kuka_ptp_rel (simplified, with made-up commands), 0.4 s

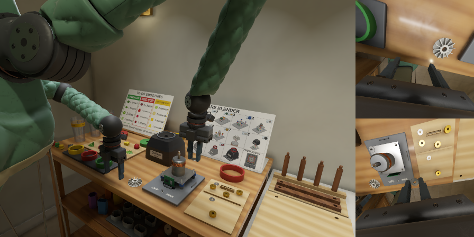R joints -12 127 -37 140 77 -30 63, 364 -539 178, 0 0 -100, -26 -97 0, 21. L joints 69 4 -108 120 -118 84 104, 357 -204 47, 0 -1 -100, -29 -96 1, 74. Torso joints 861. Base. Camera -314 -654 524, 93 25 -28, 27 -96 3

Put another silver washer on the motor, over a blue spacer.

R: PTP_REL {A1 -9.38, A2 -6.78, A3 18.48, A4 2.80, A5 -4.38, A6 -12.20, A7 13.89}
R: GRIP(16.7)
L: PTP_REL {A1 0.02, A2 0.02, A3 0.01, A4 0.08, A5 -0.01, A6 0.03, A7 0.05}
